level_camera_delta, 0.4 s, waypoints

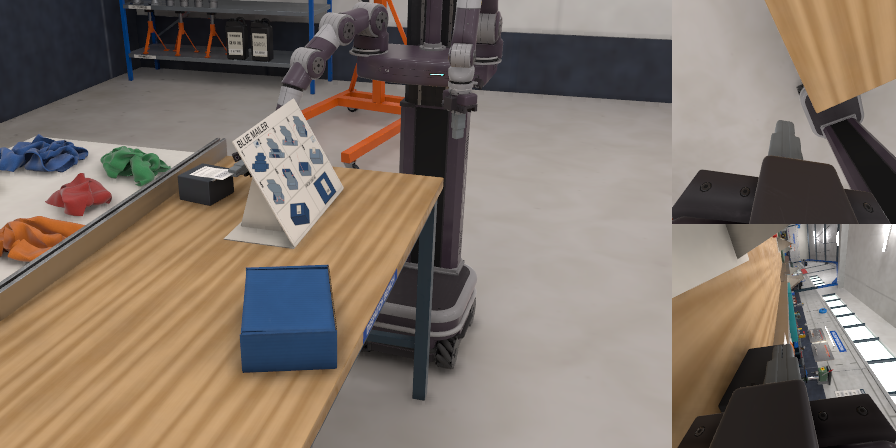R -293 742 2027, -47 6 -88, -2 -100 -5, 0. L 346 652 2087, 1 100 0, -56 0 83, 0. Base. Camera 821, 0 41 91, 100 1 0

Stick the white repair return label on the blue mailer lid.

R516468493500500500500 L500500500500500500501 B500500500
